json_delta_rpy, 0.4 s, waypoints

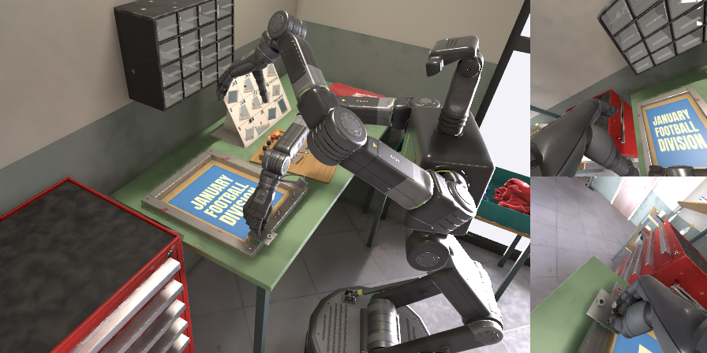R 477 93 58, 0 -1 -100, 32 95 -1, 4, tips 15 34 124, 15 62 125, 7 44 74, -10 41 66, -22 39 59. L 557 17 476, 0 0 -100, -100 0 0, 96, tips 15 12 123, 21 -106 124, 4 -106 125, -13 -107 122, -28 -104 102. Base. Camera 336 986 975, 12 -78 -61, -98 -19 5

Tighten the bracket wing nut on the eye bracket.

{"right": {"position": {"x": 0.6, "y": 0.1, "z": 0.7}, "rotation": {"roll": 0.4, "pitch": -0.1, "yaw": -37.6}, "grip": 0.07, "thumb": {"thumb_x": 0.4, "thumb_y": -2.9, "thumb_z": 0.3}, "index": {"index_x": -0.1, "index_y": 0.3, "index_z": -0.4}, "middle": {"middle_x": 0.0, "middle_y": 0.0, "middle_z": -0.8}, "ring": {"ring_x": 0.0, "ring_y": 0.0, "ring_z": -0.6}, "little": {"little_x": 0.1, "little_y": 0.0, "little_z": -0.3}}, "left": {"position": {"x": 1.4, "y": 0.1, "z": -1.0}, "rotation": {"roll": 0.0, "pitch": 0.1, "yaw": 0.0}}, "base": {"forward": 0.1, "left": 0.0, "turn_left": 0.0}}
